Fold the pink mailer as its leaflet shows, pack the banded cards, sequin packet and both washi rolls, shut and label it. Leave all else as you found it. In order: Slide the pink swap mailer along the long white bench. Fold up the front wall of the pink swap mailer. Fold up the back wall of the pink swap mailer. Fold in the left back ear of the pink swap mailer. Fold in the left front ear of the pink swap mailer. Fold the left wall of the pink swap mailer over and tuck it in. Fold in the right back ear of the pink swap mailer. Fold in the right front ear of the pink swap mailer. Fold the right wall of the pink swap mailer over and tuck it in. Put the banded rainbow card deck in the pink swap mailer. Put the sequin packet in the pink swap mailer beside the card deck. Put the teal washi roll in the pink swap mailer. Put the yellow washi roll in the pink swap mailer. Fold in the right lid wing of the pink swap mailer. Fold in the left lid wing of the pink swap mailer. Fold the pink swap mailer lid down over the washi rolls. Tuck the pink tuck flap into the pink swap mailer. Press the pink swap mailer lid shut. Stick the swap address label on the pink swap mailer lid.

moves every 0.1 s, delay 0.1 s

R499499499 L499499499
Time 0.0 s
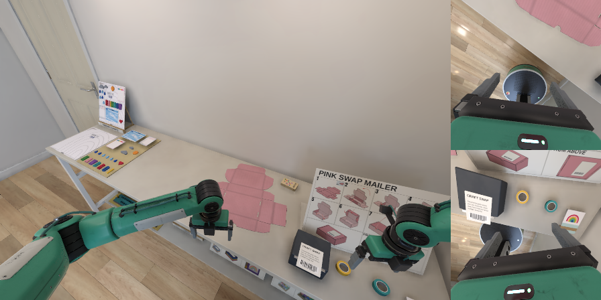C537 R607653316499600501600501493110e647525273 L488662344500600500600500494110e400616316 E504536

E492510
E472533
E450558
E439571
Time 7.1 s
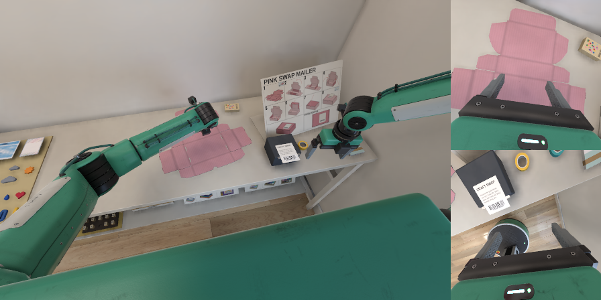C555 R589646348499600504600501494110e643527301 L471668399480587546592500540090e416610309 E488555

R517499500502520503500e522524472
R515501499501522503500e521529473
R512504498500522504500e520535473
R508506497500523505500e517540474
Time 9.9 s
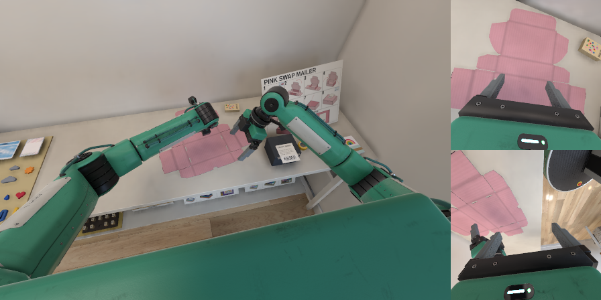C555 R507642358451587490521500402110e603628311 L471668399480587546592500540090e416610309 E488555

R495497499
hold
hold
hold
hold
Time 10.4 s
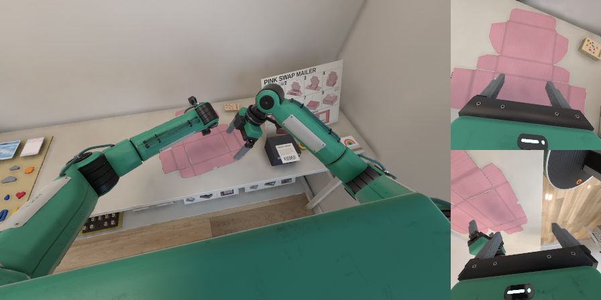C555 R506641358451587489521499402110e601628312 L471668399480587546592500540090e416610309 E488555

hold
R499498497
hold
hold
R500499499501500500470 L498502501
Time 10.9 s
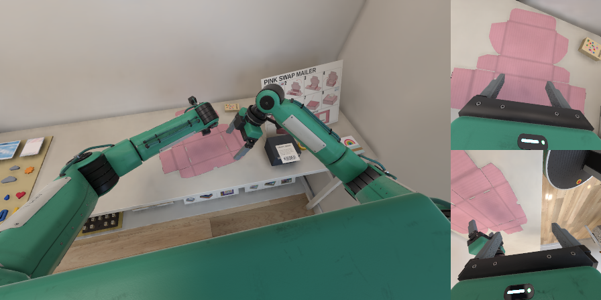C555 R506641358451587489521499402110e601628311 L471668399480587546592500540090e416610309 E488555

L494517512
L489533523
L488538525
L490534522
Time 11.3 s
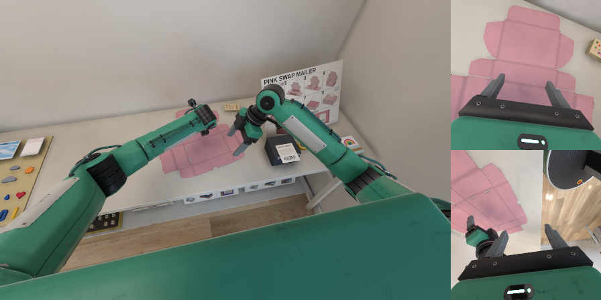C555 R506641358451587490521500402080e602628311 L468680407480587545592500540090e424611310 E488555

L493525513
L496516506
L498507501
L498504499
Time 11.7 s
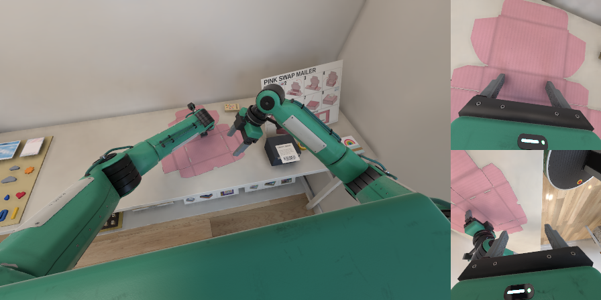C555 R506641358451587490521500402080e602628312 L466687412481587546592500540090e430612311 E488555

hold
hold
hold
hold
L492504488500502500500
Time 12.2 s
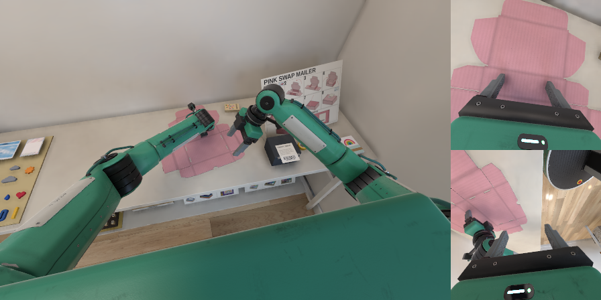C555 R506641358451587490521500402080e601628312 L466687412480586546592500540090e430612310 E488555

L486504476500503500500e465508490
L479504466499504500500
R498498498500500500500 L476504460499505500500
L476504458499505499500
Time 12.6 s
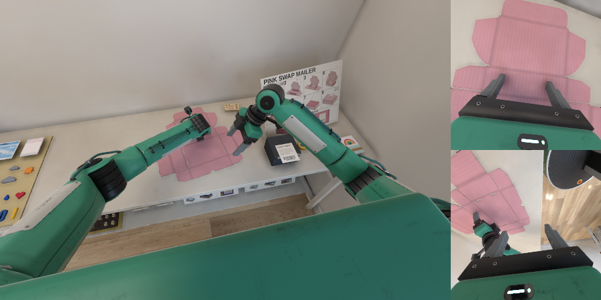C555 R506641358451587490521500402080e601628311 L461687402483586548594500535090e412615304 E488555

L477504458499505500500
L478504460499505500500e460503477
R497502499 L478504459499505499500e460501476
R483511496 L477504459499505500500e463500474
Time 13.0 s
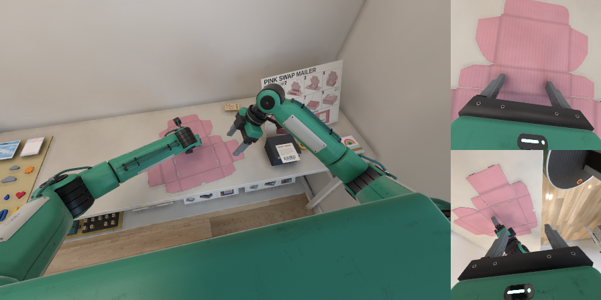C555 R506641358451587490521500402080e601628312 L452687385487586549596500527090e393617294 E488555

R467521493 L477504458499505500500e465500473
R458526491 L477504458499505499500e466498472
R458527490 L478504458499505500500e468497472
R460527491 L478504458499505500500
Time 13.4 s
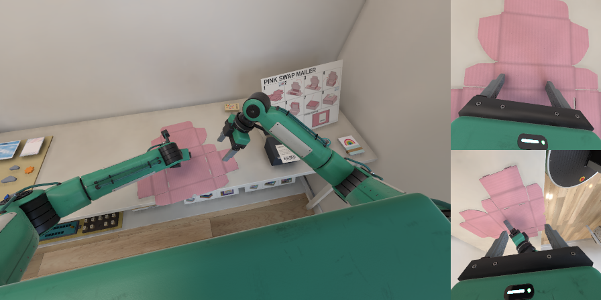C555 R492650355451587489521500402080e590633312 L444687369491586550598500519090e379616282 E488555

R462526491501501500500 L479504460498505499500
R464523491 L482504466498504500500
R469520493 L487504474498503500500
R479515495 L491504481
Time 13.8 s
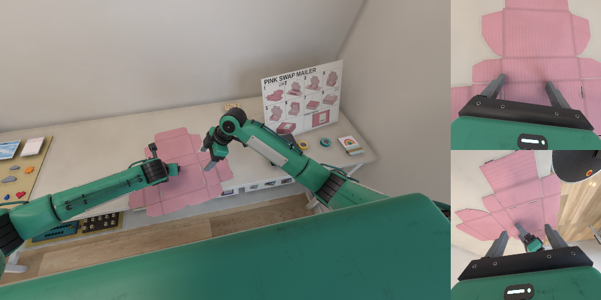C555 R476661352451587490521500402080e579638310 L437687354494586551599500512090e369614271 E488555

R488509497 L494504487499501500500
R495503498
hold
hold
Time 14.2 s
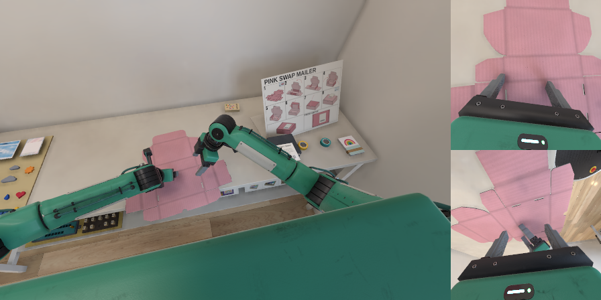C555 R471665351451587490520500402080e576639310 L435687351495586551599499511090e367613269 E488555

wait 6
R501499500
hold
hold
hold
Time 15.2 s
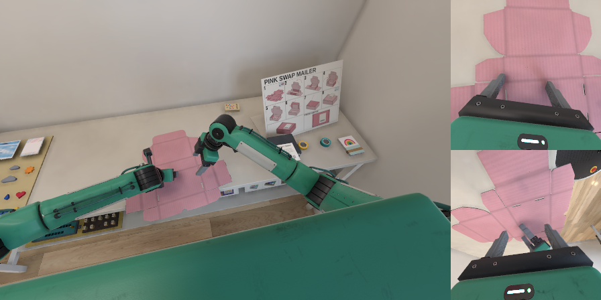C555 R471665351451587490520500402080e576639310 L435687351495586551599499511090e367613269 E488555

L495503487498506500500
L490503477498512500500e482486486
L488504474499513500500e481484484
L490504478500511500500
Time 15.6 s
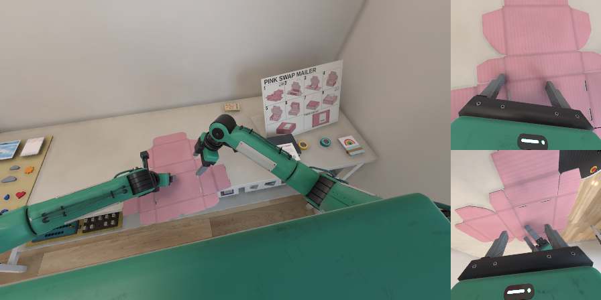C555 R471665351451587490520500402080e576639310 L432687345502586551600499498090e361609264 E488555

L493504484499508500500
L496504489498505501500
R501500500 L498504493
L498504495499501500500
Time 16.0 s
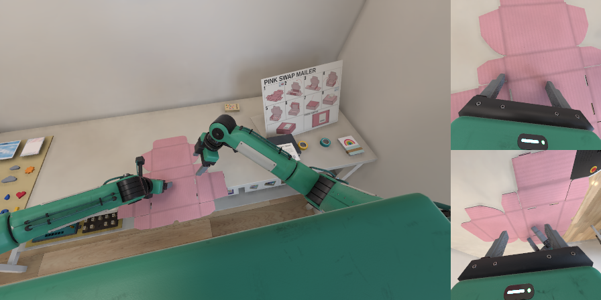C555 R471665351451587490520500402080e576639310 L430687341506586550599499490090e358606261 E488555

hold
hold
hold
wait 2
L501492494499500501480
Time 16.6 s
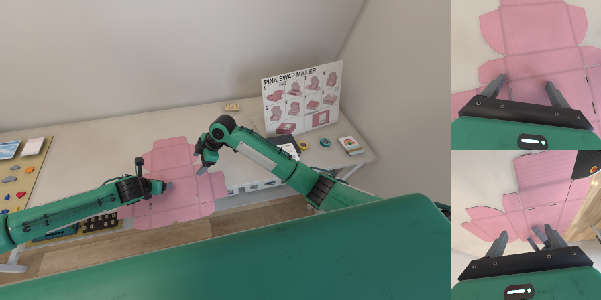C555 R472665351451587490520500402080e576639310 L430687341506586551599499489090e358606261 E488555

L503482489499499501500
L507482483500497500500
R498501498500500502500 L511490474501495500500
R482513495499500507500 L516497463502493500500e502511487
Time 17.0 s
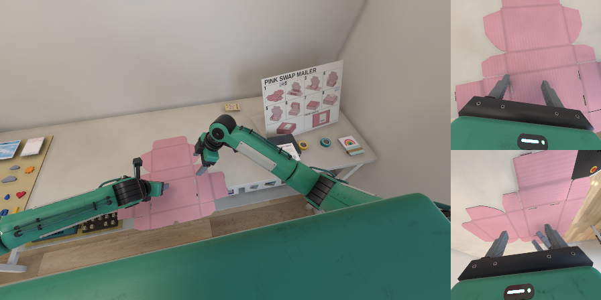C555 R471665351450586490520501402080e576639309 L433682333504586551600500493070e357606257 E488555

R464525491497500512500 L519500454503491500500e505517485
R456531489497499515500 L520501450503490500500e508521483
R457531489497499515500 L521501450503490500500e511524482
R469527492498500511500 L522501449503490500500e514525482
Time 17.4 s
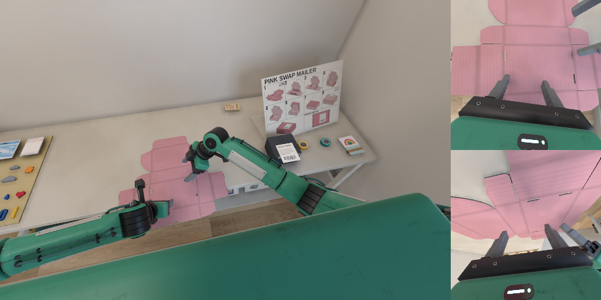C555 R454677347435575485522500402080e567645302 L441682313497584554600500507070e360614250 E488555

R484522495499501506500 L521502451502490501500
R494521497500500503500 L520506456502491501500
R498519498 L517513464502492500500
R499511500 L509527482501495500500e514517491
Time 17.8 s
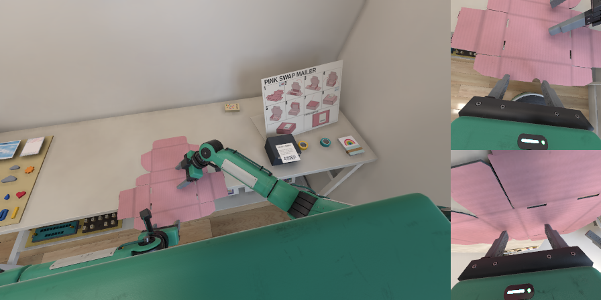C555 R449686347431570485522500402080e562647299 L449685295489582556598499520070e367625242 E488555

L502538499e510510500
L499528505
R501505499 L500510502500500500500
hold
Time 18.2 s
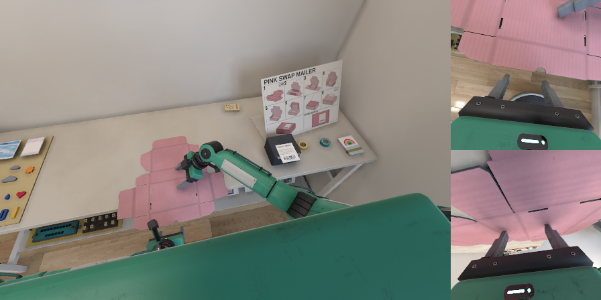C555 R449686347430570485522500402080e562647299 L449696295488582556598500522070e370628242 E488555

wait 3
L501499500
hold
L501500500
L501500500
hold
L500499501
R501507499 L498495509
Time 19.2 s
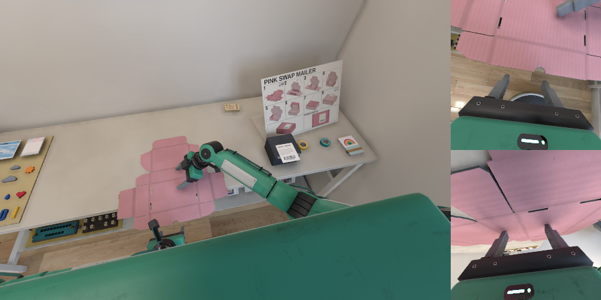C555 R449686347430570485522500402080e562647299 L449696295488582556598500522070e370628242 E488555

R501508499 L496490517
R501509499 L497483517
L497478513e495492510
L497474515e494491512
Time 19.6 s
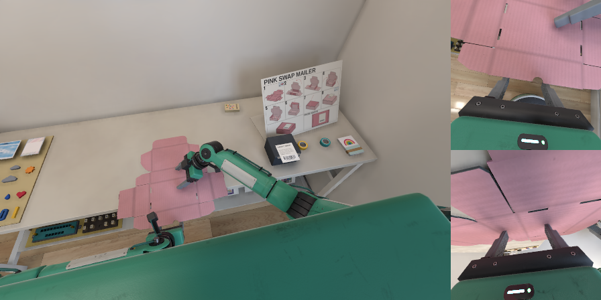C555 R449686348430570485521500402080e562647300 L448690301488582555598500522070e368626246 E488555

R501509498 L496473521e495491513
L495476524e496492514
L495480526e496491514
L495487526e498493513
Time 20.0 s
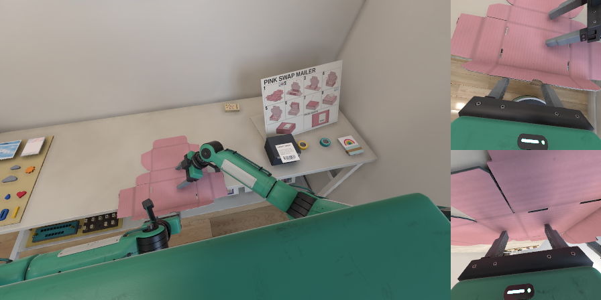C555 R449686347430569485521500402080e562646300 L446681309488582556598500522070e366622251 E488555

L495494526e499495512
L495503524e500497510
L495509523
L496514519
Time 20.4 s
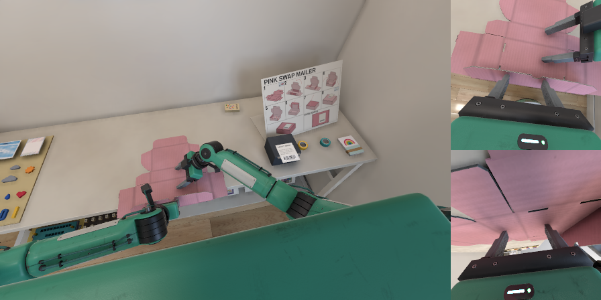C555 R449686347430569485521500402080e562647300 L444680319488582556598500522070e366621255 E488555

L497515514
L498511509
L499507507
L499495506495500499500
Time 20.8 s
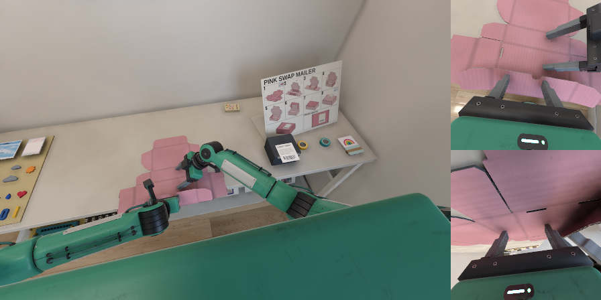C555 R449686348430569485521500402080e561647301 L443683324488582556598500522070e367622257 E488555

L499481506492500498500
L499472505494500498500e494487512
L500473501e495489509
L500480499e497492506
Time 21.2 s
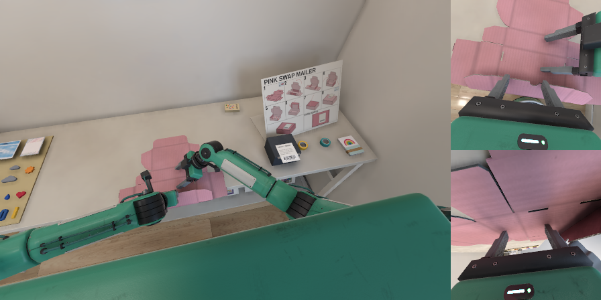C555 R449686347430569485521500402080e562647299 L443675324489586549598499522070e365617259 E488555

L500488499e499496503
L500495500
hold
hold
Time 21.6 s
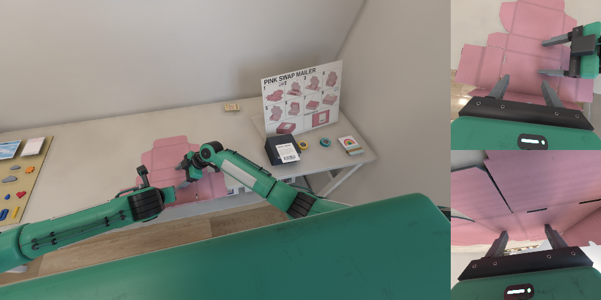C555 R449686347430569485521500402080e562647299 L443671324490586549598499522070e364616260 E488555

hold
L501499499
hold
hold
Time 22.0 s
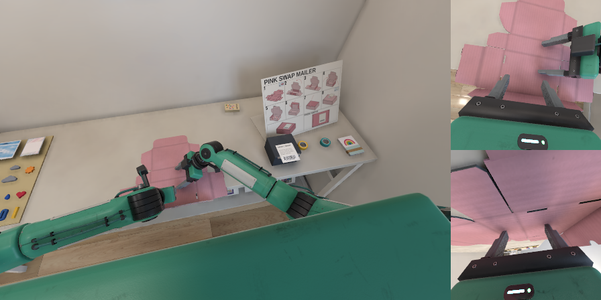C555 R449686347430569485521500402080e562647299 L443670324490586549598499522070e364616260 E488555

hold
R505493499499501503500 L501507497
R508478500498501507500 L502515493
R511474503496501508500 L502517491
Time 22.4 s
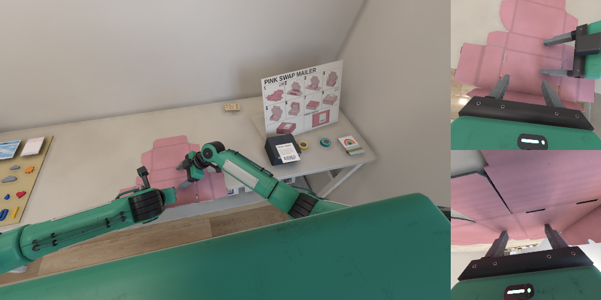C555 R451682347426566484520500402080e565647297 L443674322490587549598499522070e365617258 E488555

R515482504493502507500 L502516491
R521490507489502508500 L502516493
R525494509487502509500 L502516494
R527495510486503509500 L502516496
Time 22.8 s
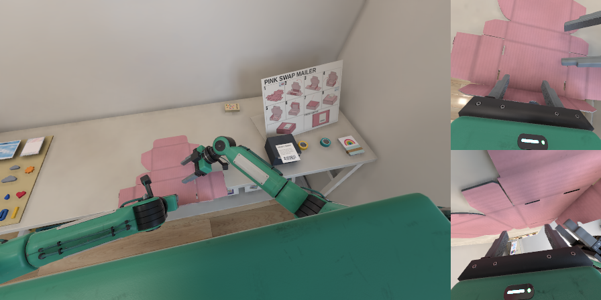C555 R459677350419554478518488402080e569647296 L444681319490586549598499522070e366620255 E488555

R528495510485503509500 L501515496e502502500
R528494510486502509500 L501508497e501500502
R528495510486502509500 L500503499e500500501
R527495510486503509500 L501504499
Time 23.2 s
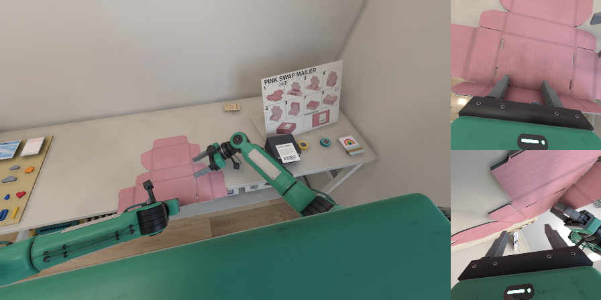C555 R471675355412537471518469406080e573648295 L444685319490586549598499522070e367621255 E488555

R525497509487503508500 L501507499
R516505506492501506500 L501508499
R508512503496500503500 L500508499
R502509501498500501500 L500509499
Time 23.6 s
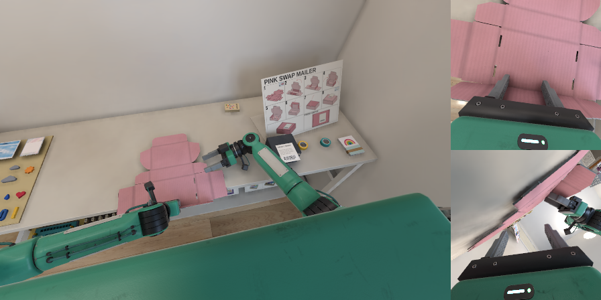C555 R478677358408525469519459411080e573648295 L444688319489586549598499522070e367622254 E488555

L500509499
hold
hold
hold
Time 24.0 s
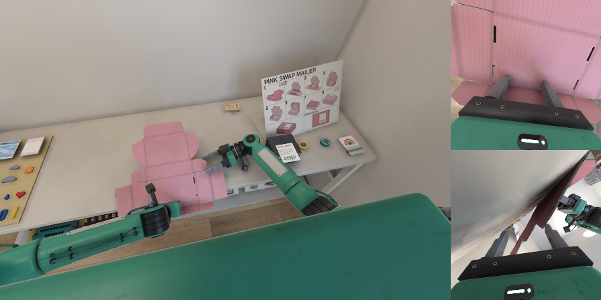C555 R478678358408525469519458411080e573648295 L444691318489586549598499522070e368623254 E488555

L500500500
hold
hold
R498499498 L501499500500501500520
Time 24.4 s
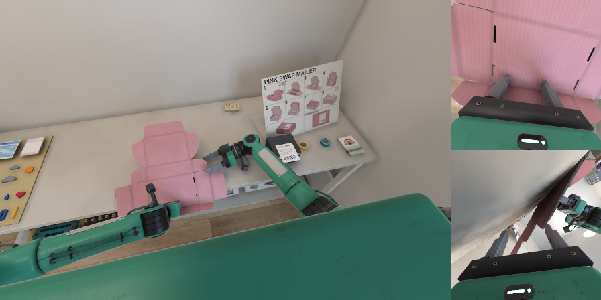C555 R478678358408525469519458411080e573648295 L444691319489586549598499522070e368622254 E488555

R485499496
R470499493 L500500499500500500500
R463499491
R465499492 L500498499
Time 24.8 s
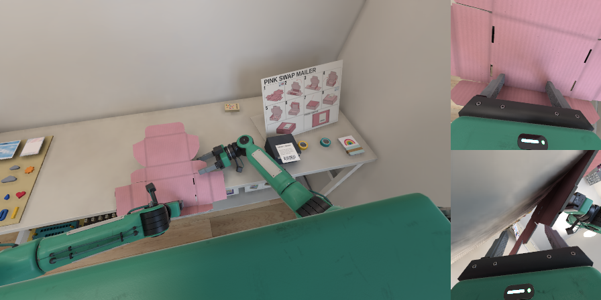C555 R467678356408525469519458411080e567648295 L444691318490587549598500522090e368622254 E488555

R479499495 L500488501502500500500
R493499498 L500478504503500501500
L499478510505500502500
L498482517507500502500e498494508
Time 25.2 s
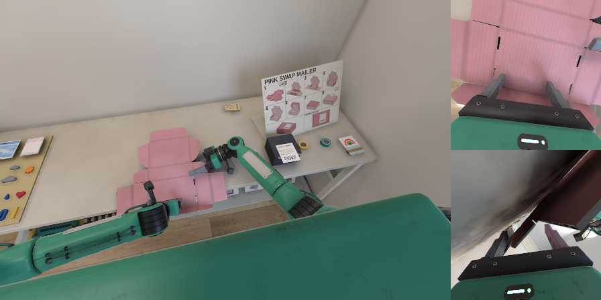C555 R462678355408525469519458411080e564648295 L443684321489584553598500521090e367621254 E488555

L494488530510500502500
L492492539512500502500
L494501530509500502500
R500499499501500500500 L497510515505500501500
